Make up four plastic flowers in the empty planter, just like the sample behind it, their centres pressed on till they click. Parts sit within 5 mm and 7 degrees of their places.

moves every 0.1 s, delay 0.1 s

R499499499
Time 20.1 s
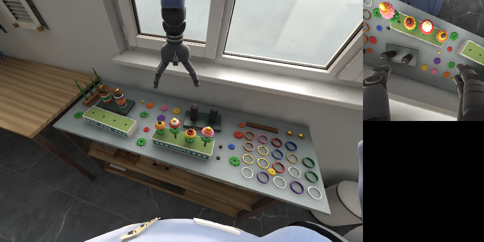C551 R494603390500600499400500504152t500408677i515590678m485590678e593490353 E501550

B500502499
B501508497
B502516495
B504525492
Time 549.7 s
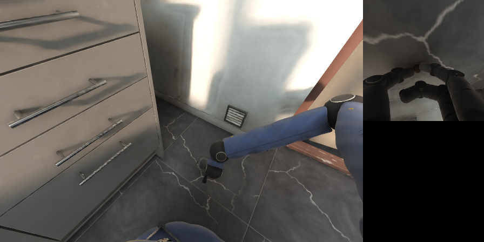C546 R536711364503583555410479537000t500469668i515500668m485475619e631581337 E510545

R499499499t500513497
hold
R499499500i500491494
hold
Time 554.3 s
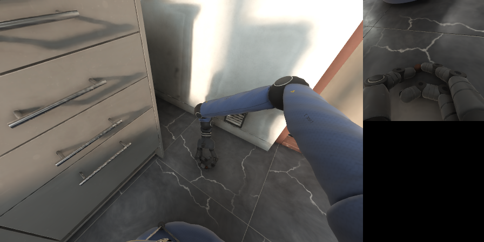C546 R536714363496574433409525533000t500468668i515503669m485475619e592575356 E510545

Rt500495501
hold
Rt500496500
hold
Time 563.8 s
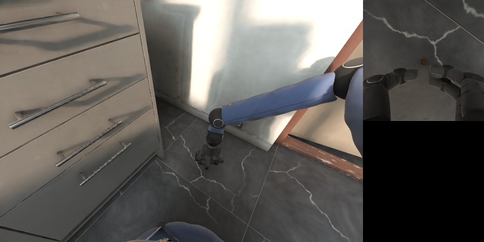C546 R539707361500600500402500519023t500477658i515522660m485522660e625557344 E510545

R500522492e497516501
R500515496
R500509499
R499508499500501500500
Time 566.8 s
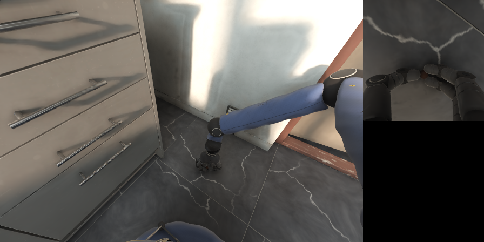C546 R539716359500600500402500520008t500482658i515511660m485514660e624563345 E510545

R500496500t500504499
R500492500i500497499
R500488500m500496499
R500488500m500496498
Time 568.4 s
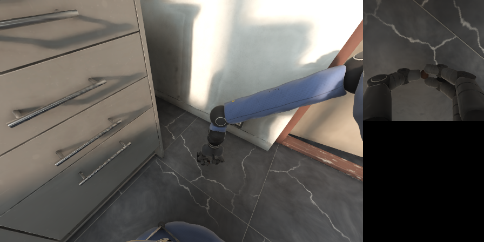C546 R539694358500600501400500509005t500484658i515510660m485513660e627546343 E510545

R499487496500485500500e496485501
R499489495499485500500e499489500
R498488495499485500500e498491500
R498487495500485500500
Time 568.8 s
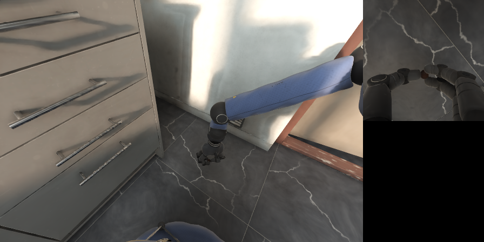C546 R538689356500600500401500488005t500484658i515510660m485513660e626540343 E510545

R498487494500484500500
R499486493500484500500
R499485493500485499500
R498486494500485499500
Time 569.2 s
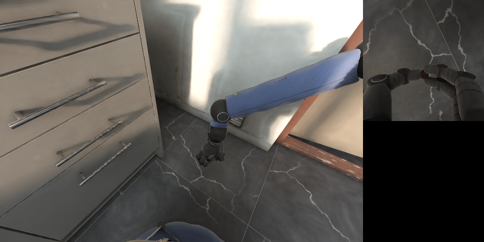C546 R538684353500600500406500465005t500484658i515510660m485513660e626535343 E510545

R498486494500484500500
R498486494500485500500e500486498
R498485493500485500500
R498486493500485500500
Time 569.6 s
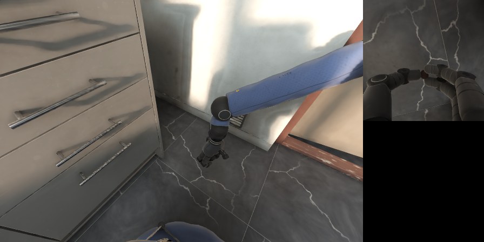C546 R537678351500600500416500445005t500484658i515510660m485513660e625529342 E510545

R499486493500484500500
R498486493500485500500
R498485494500485499500
R498486494500485499500e497486499
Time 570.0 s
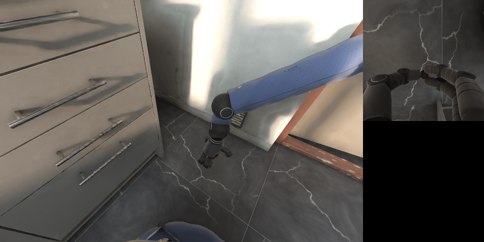C546 R536672348500600501431500428005t500484658i515510660m485513660e625524341 E510545

R498486493500484500500e499486497
R498486493500484500500
R499486493499485500500
R498486493499485500500
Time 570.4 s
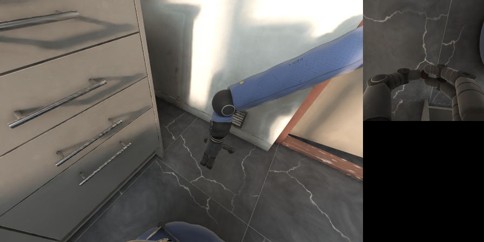C546 R535667345500600501449500414005t500484658i515510660m485513660e624518340 E510545

R498486494500485500500
R498486494500484499500
R498486493500484499500e498488498
R498486493500485500500e499486496
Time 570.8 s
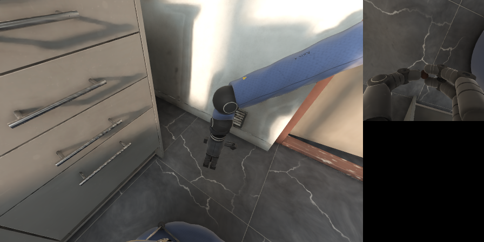C546 R535662343500600500467500406005t500484658i515510660m485513660e624514339 E510545

R499485494500485500500
R499486494500485500500
R498486493500484500500
R498486493500484500500
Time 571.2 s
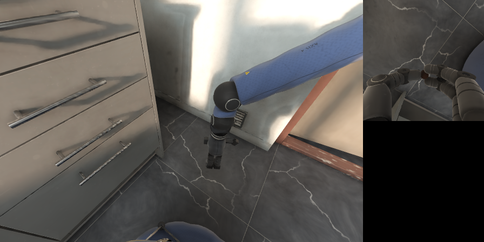C546 R534656340500600500491500400005t500484658i515510660m485513660e624507337 E510545

R498486493500485500500
R498486494500485500500
R498487494500485500500e498488496
R498489495500488499500e498490498
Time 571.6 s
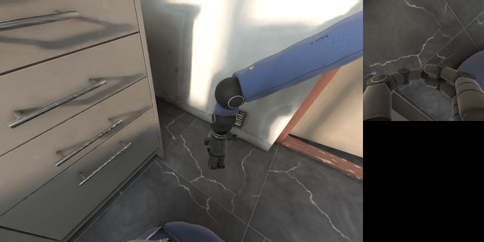C546 R533650338499600500514500401005t500484658i515510660m485513660e623502335 E510545

R499491496500492499500e499493498
R499495498500496500500e501498498
hold
Rt500504498i500499500
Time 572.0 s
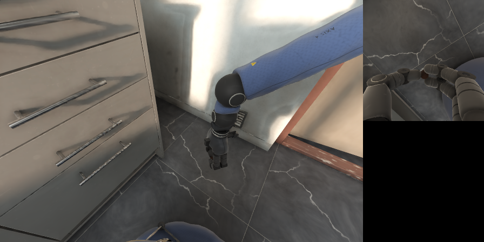C546 R533648336500600500525500403005t500484658i515510660m485513660e623500334 E510545

hold
hold
B499500502
B494499508
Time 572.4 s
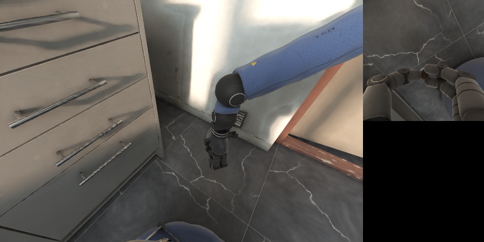C546 R533648336500600500524500403005t500484658i515511660m485513660e623500334 E510545

B487498517
B480497527
B474496536
B468495545
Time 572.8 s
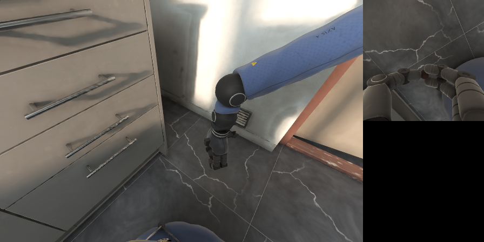C546 R533648336499600500524500403005t500484658i515511660m485513660e621500334 E510545

R500499499 B462494553
B457492560
B452491566
B448490572
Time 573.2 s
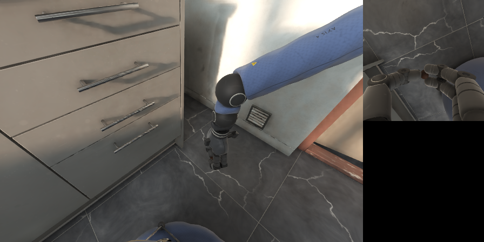C546 R533648336500600500524500403005t500484658i515511660m485513660e620500335 E510545

B444490578
B442489581
B440488584
B439488584
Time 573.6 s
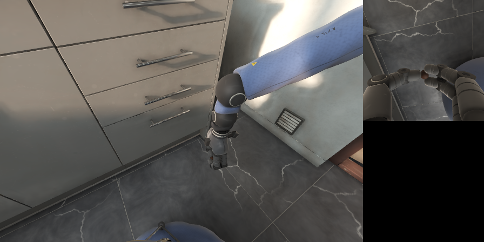C546 R533648336500600500524500403005t500484658i515511660m485513660e619500335 E510545

B439488586
B440488584
B441488582
B442488580
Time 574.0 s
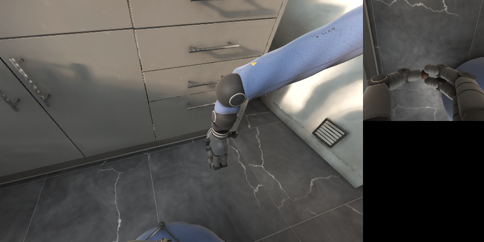C546 R533648336500600500524500403005t500484658i515511660m485513660e619500335 E510545

B446489576
B449490571
B453492565
B458493558
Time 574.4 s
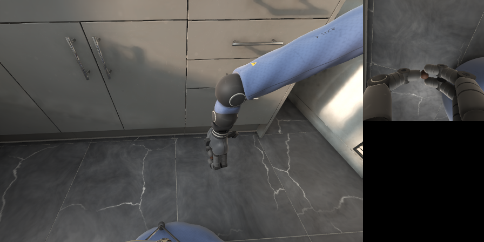C546 R533648336500600500524500403005t500484658i515511660m485513660e620500335 E510545

B463494551
B469495542
B476496533
B482497525
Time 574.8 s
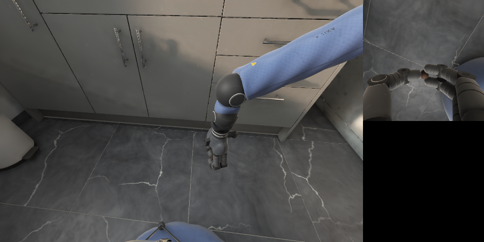C546 R533648336500600500524500403005t500484658i515511660m485513660e622500335 E510545

B489498515
B495500507
B498502505
B496506510
